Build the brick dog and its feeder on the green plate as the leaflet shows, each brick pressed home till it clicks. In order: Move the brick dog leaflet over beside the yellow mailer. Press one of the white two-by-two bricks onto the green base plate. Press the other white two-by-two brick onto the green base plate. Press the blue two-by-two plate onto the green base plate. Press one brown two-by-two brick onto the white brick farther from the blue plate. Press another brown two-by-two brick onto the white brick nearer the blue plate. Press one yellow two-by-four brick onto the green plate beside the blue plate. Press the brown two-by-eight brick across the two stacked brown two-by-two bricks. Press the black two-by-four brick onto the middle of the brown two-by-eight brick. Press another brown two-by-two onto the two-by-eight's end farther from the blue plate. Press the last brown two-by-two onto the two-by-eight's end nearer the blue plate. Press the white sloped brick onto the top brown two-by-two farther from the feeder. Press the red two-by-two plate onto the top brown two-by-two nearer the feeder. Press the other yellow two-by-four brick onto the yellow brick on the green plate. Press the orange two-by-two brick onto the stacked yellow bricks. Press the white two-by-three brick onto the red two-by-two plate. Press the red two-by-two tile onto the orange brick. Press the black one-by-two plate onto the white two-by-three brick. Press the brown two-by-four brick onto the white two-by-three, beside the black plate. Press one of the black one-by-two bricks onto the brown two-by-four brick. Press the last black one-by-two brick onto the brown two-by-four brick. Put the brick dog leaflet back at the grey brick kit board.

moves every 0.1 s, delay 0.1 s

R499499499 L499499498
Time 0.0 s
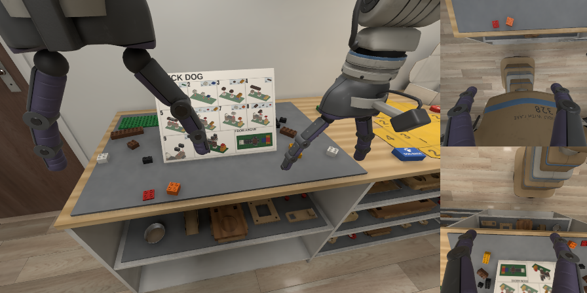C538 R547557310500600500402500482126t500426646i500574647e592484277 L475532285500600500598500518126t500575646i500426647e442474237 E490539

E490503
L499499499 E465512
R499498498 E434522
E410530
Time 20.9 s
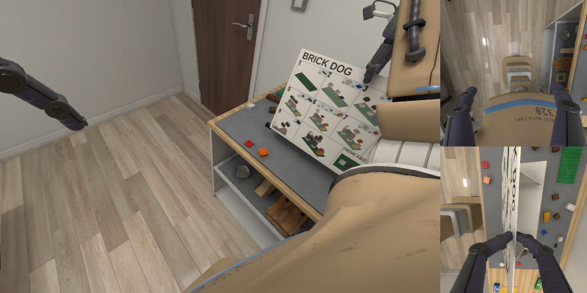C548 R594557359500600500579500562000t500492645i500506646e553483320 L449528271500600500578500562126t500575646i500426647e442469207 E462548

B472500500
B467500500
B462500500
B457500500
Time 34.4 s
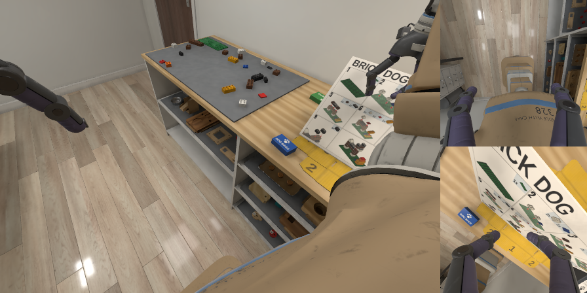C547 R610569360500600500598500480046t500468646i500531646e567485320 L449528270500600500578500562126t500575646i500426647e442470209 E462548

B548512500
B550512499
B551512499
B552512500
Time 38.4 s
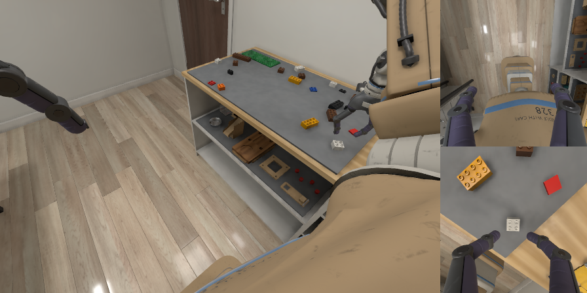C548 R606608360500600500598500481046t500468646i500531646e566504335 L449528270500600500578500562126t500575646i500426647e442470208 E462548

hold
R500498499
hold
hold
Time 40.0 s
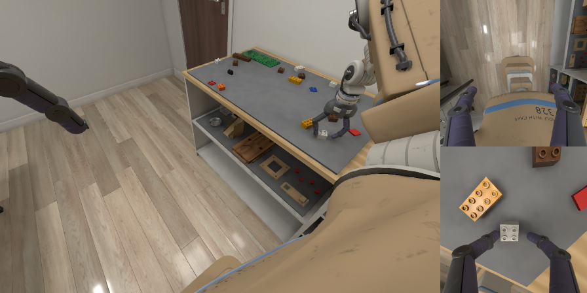C548 R598620373500600500594500467046t500468646i500531646e566514339 L449529270500600500578500562126t500575646i500426647e442470208 E462548

hold
R500498500
hold
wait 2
R500489499
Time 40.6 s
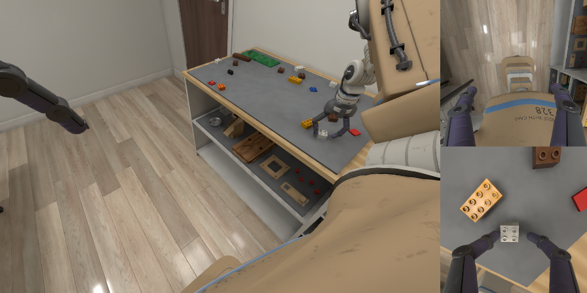C548 R598620373500600500594500467046t500468646i500531646e566514339 L449529270500600500578500562126t500575646i500426647e442470208 E462548

R499483499
R496488502500499500500
R495497504500498499500
R497506504
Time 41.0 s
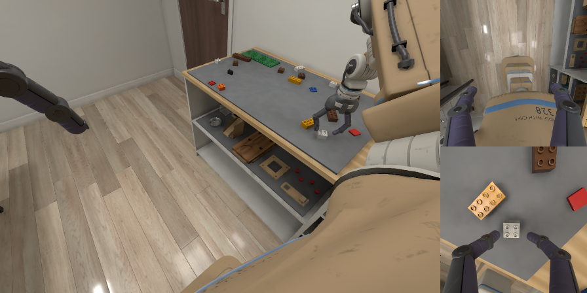C547 R597616374500600500595500468046t500468646i500531646e566512339 L449529270500600500578500562126t500575646i500426647e442470208 E462548

R499511501500499500500
R500508499
hold
hold
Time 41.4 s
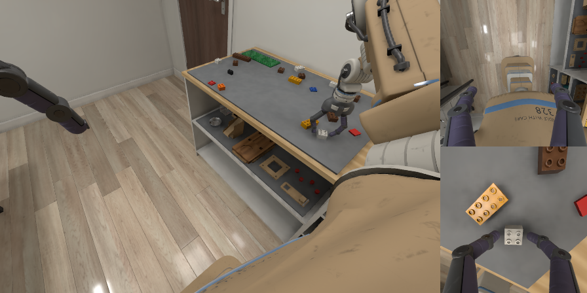C548 R597620375500600500595500469046t500468646i500531646e565515340 L449528270500600500578500562126t500575646i500426647e442470208 E462548

hold
Rt500505500i500495500
hold
R500499498t500505500
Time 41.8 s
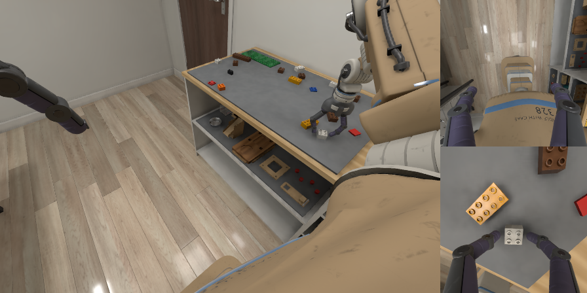C548 R597620375500600500595500469040t500471646i500528646e565515340 L449529270500600500578500562126t500575646i500426647e442470208 E462548

Rt500505500i500495500
R499498498t500505500i500496500
Rt500505500i500496500
Rt500505500i500496500
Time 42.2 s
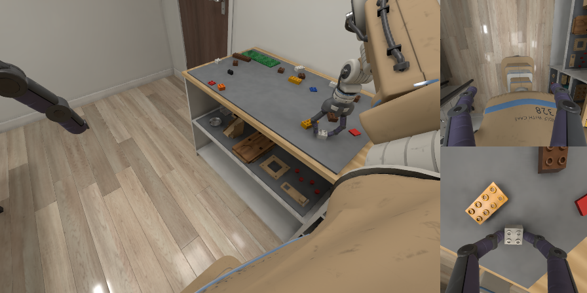C548 R597620375500600500595500469031t500476646i500524646e565515340 L449529270500600500578500562126t500575646i500426647e442470208 E462548

R500498498t500501500i500499500
Rt500513495i500481493
Rt500525488i500463482
R500497499t500533482i500453471
R500491499500501500500
R502483498500502500500
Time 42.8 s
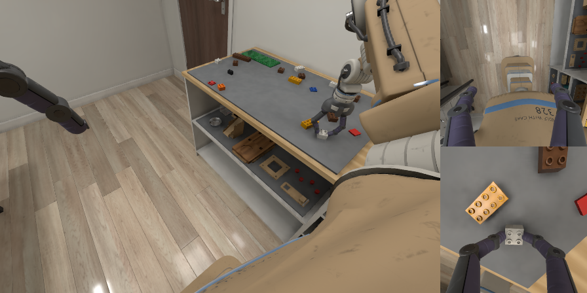C548 R597620375500600500595500469025t500480645i500521646e565515340 L449529270500600500578500562126t500575646i500426647e442470208 E462548

R511476494500506500500t500532483e507485492
R521472490500511500500e515483489
R533475485500514500500e523487488
R542482482500515500500
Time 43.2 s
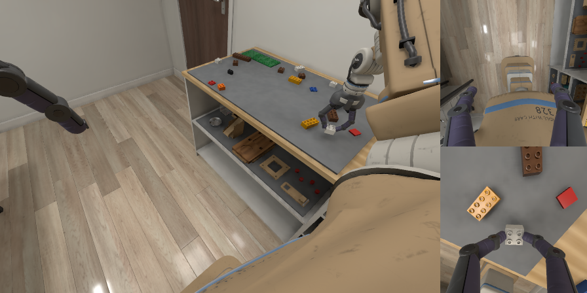C548 R602611373500600500592500461024t500480645i500521646e568508336 L449528269500600500578500562126t500575646i500426647e443470208 E462548

R548489480500516500500
R548494479500516500500
R547496479500516500500
R547498480500515499500
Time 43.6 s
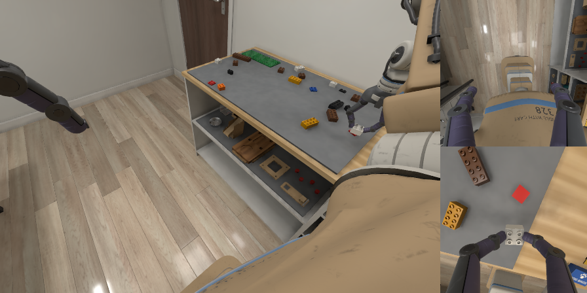C548 R621606366499600500580501440024t500480645i500521646e581507331 L449528270500600500578500562126t500575646i500426647e442470208 E462548

R544499482500514499500
R538500484500512499500
R526500488500509499500
R516500491500506499500
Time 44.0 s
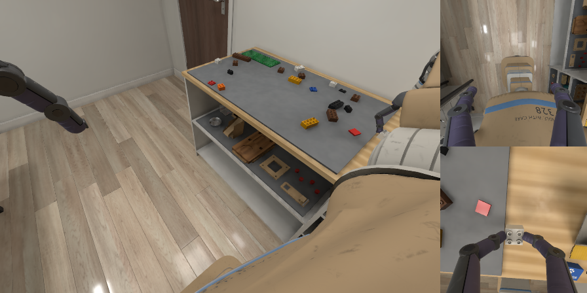C547 R641607358500600500565500424024t500480645i500521646e597513324 L449528270500600500578500562126t500575646i500426647e442470208 E462548

R508499495
hold
hold
hold
